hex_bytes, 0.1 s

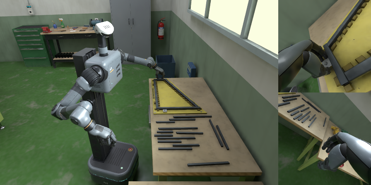R -199 732 714, 5 100 0, 99 -5 -14, 41, tips 17 18 124, 26 76 125, 6 76 125, -13 41 66. L 197 881 1794, 1 100 0, -100 1 4, 28, tips 16 -23 124, 25 -67 125, 6 -67 125, -13 -42 57. Base. Camera 909, -2 51 86, 100 4 0

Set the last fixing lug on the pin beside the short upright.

800800800800800800914800800800800800800800800800800800800800800800800800800DE9800800800800800800800800800800800800800800800
